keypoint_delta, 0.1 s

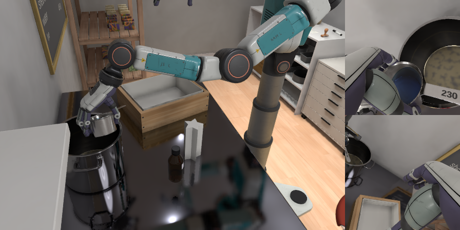R 2 209 964, 0 100 0, -100 0 -10, 93, tips 15 -10 122, 21 103 119, 4 105 123, -13 105 119, -28 101 98. L -207 478 637, 15 98 -8, 93 -12 34, 72, tips 16 -5 123, 22 -96 121, 4 -89 123, -12 -93 119, -28 -92 103. Camera 718, 0 57 82, 100 0 0

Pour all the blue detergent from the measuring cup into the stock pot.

R500500500 L490501513500492463526493479t501474498i499515502m500501500r500500500l500500500
